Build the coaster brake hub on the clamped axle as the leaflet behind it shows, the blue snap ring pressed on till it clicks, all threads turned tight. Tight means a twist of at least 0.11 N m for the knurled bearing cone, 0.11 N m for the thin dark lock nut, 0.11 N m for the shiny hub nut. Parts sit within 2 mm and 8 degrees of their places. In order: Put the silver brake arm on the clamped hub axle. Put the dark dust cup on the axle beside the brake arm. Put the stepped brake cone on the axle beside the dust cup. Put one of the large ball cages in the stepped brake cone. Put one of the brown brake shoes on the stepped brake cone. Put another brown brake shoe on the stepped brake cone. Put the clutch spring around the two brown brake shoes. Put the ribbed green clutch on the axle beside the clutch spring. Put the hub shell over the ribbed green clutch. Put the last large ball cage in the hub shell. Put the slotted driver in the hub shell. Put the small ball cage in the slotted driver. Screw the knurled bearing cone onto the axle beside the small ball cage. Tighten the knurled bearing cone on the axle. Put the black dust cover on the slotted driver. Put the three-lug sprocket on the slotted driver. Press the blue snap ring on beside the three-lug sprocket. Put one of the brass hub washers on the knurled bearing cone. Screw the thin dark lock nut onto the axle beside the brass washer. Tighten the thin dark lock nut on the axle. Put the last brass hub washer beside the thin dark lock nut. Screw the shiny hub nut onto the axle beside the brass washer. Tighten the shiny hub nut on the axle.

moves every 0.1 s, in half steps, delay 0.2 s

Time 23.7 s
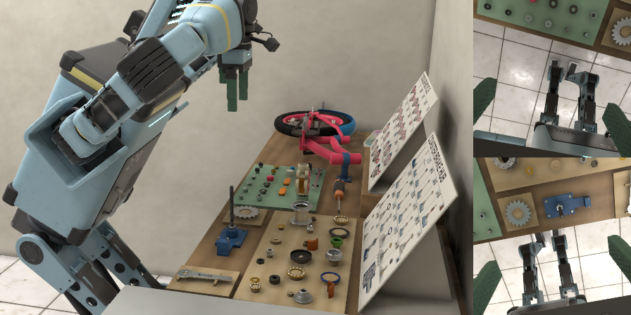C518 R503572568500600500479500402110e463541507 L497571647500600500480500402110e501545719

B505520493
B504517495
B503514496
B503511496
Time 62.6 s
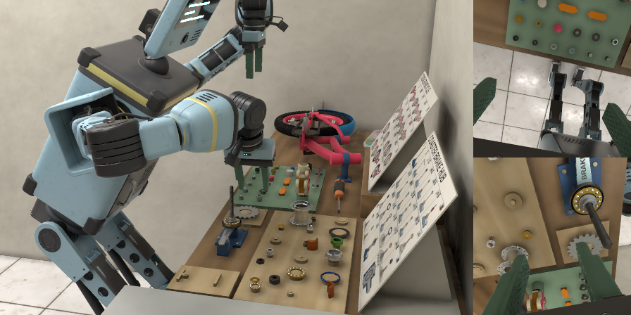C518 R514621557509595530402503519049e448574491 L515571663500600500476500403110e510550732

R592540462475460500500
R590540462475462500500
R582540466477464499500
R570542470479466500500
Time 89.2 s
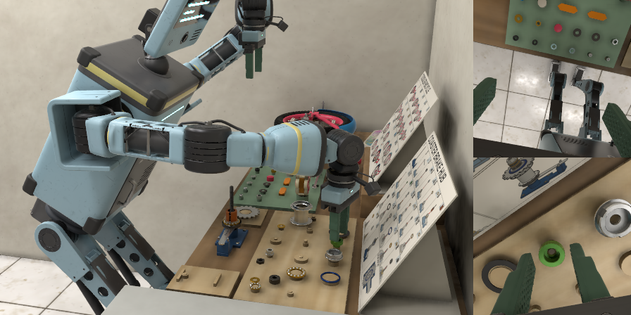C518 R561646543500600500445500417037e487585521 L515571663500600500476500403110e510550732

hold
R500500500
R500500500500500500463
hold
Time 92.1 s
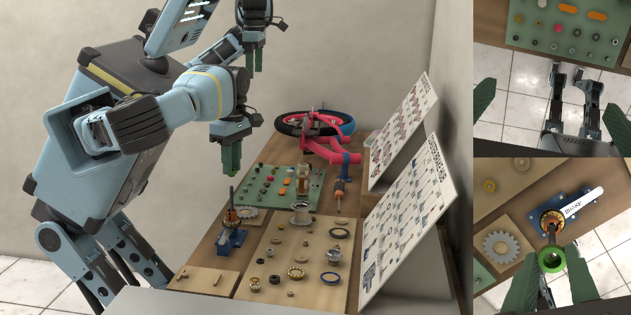C518 R499612561500600500445500417026e456565497 L515571663500600500476500403110e510550732

R499540502
R500540500
R500532500
R500540500
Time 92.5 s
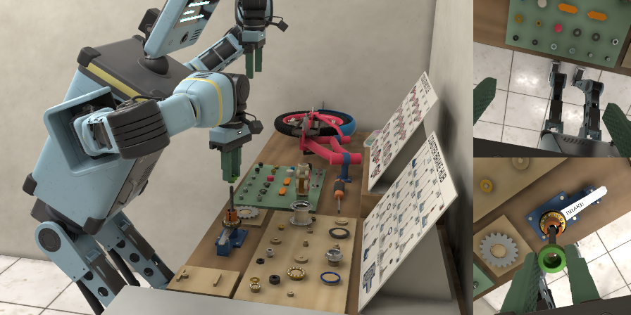C518 R499618562500600500445500417026e457568496 L515571663500600500476500403110e510550732

R500554500e503522497
R500566500e503522497
R500568500
R500550500
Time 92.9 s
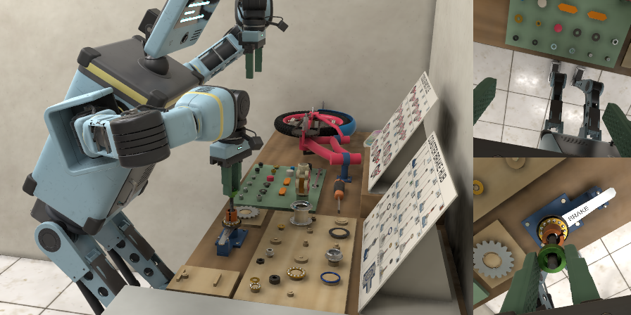C518 R499627562500600500444500417026e458571496 L515571663500600500476500403110e510550732

R498530499
R498516499
hold
hold
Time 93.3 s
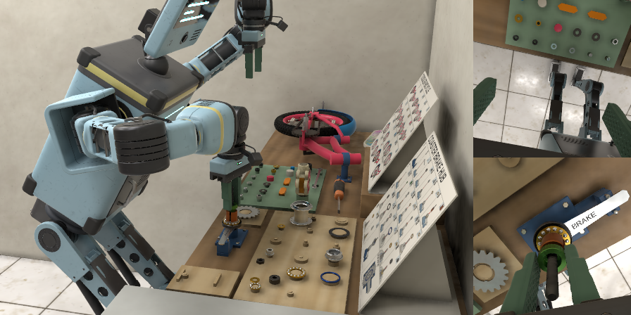C518 R499635562501600500445501417027e458575495 L515570663501600500476500403110e510550732

hold
hold
hold
R500500500
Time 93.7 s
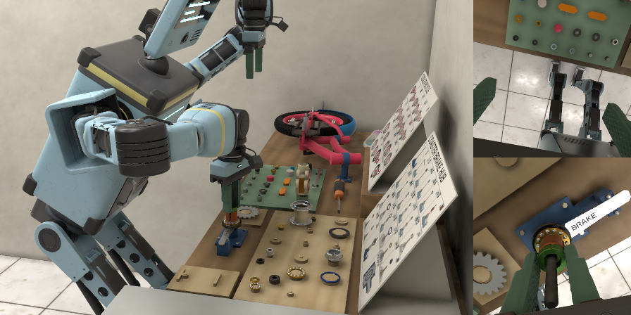C518 R498636562500600500445500417026e458576495 L515571663500600500476500403110e510550732

hold
hold
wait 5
R500500500500500500511
hold
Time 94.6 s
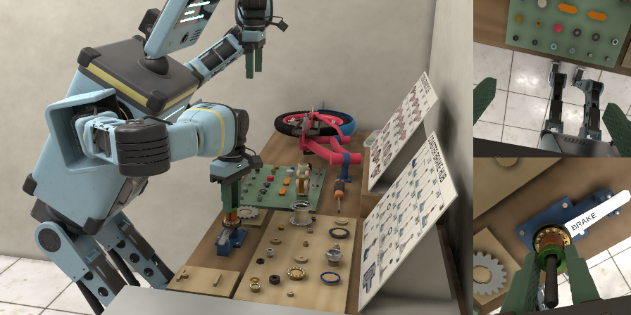C518 R498636562500600500445500417026e458576495 L515571663500600500476500403110e510550732

hold
hold
hold
R500484500
R502462501
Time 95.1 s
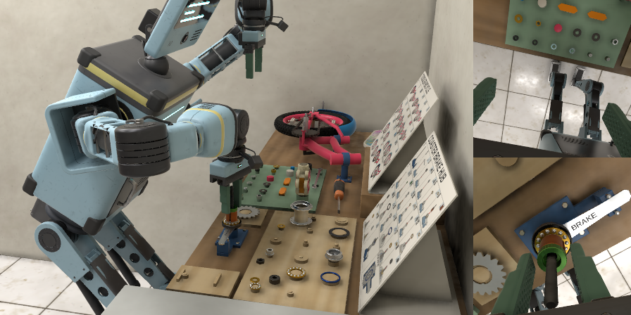C518 R498636562500600500445500417037e458576495 L515571663500600500476500403110e510550732

R504438501
R504422501500500500503
R517428505
R537452514499500502507e526468523
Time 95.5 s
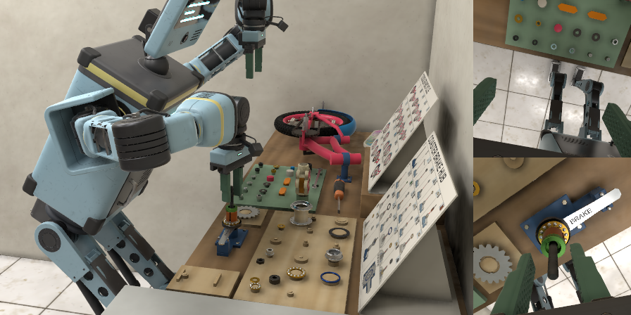C518 R499626562501600500444500417037e458573496 L515571663500600500476500403110e510550732

R559484525
R579508534500500500504
R591522538
R595526537500500500505
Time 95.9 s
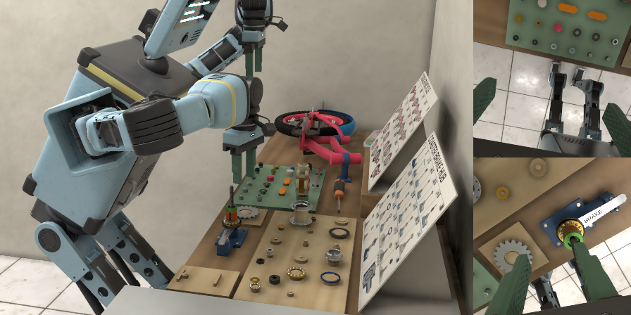C518 R508618566500600500445500417049e463567500 L515571663500600500476500403110e510550732

R595526539
R597526539499500497504e560508563
R591528538
R580530532
